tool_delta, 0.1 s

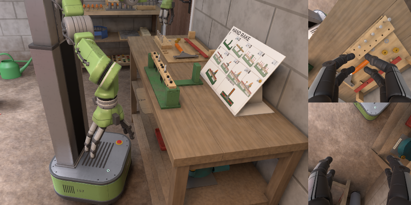R -122 551 615, 0 100 0, 77 0 64, 126, tips 18 -74 147, 18 74 147, -18 74 147, -18 -74 147. L 96 422 1644, 0 100 0, 54 0 84, 22, tips 18 19 147, 18 -19 147, -18 -19 146, -18 19 147. Base. Camera 1399, 2 54 84, 100 -4 0

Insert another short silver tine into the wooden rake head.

R500499500i500500500m500500500 L501500507500500500501t500500500i500500500m500500500r500500500 B500500500
